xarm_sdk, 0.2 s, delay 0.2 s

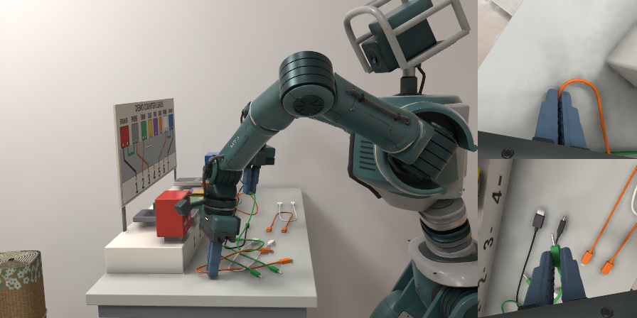R 417 -144 112, 14 -6 -99, -85 -52 -9, 9. L 471 217 18, 14 6 -99, 41 -91 1, 3. Base. Camera 311 1211 392, 10 -99 -14, -100 -9 -3
right.set_servo_cartesian([416.6, -143.5, 112.4, -174.9, -6.8, -59.4])
right.set_gripper_position(70)
left.set_servo_cartesian([470.6, 217.0, 17.8, 179.6, -8.8, 24.3])
left.set_gripper_position(19)
base.move(0.0, 0.0, 0.0)

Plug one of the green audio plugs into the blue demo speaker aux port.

right.set_servo_cartesian([422.5, -246.7, 127.3, -176.6, -7.0, -44.5])
right.set_gripper_position(0)
left.set_servo_cartesian([470.6, 217.0, 17.6, 179.7, -8.8, 24.4])
left.set_gripper_position(0)
base.move(-0.1, -0.1, 0.0)
